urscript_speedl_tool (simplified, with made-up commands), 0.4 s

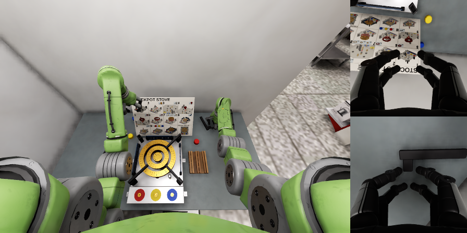R 294 815 484, 0 100 0, -33 0 94, 25, tips 18 -19 145, 18 22 146, -18 11 143, -18 -10 143. L -230 516 420, -2 96 27, -100 0 -7, 34, tips 18 25 147, 18 -25 147, -18 -25 146, -18 25 147. Base. Head 0 55. Camera 842, 0 82 57, 100 0 0

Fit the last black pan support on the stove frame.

right: speedl(in_tool([-0.131, -0.127, -0.068, 0.02, 0.00, -1.38]), a=5)
right: rq_move(203)
right: set_thumb([0.000, -0.003, 0.003])
right: set_index([0.000, -0.002, 0.000])
right: set_middle([0.000, 0.024, 0.008])
right: set_ring([0.000, -0.025, 0.008])
left: speedl(in_tool([0.000, 0.001, 0.000, 0.00, 0.00, 0.00]), a=5)
left: rq_move(186)
left: set_thumb([0.000, 0.000, 0.000])
left: set_index([0.000, 0.000, 0.000])
left: set_middle([0.000, 0.000, 0.000])
left: set_ring([0.000, 0.000, 0.000])
set_base([0.000, 0.000, 0.000])
set_head([0.00, 0.00])
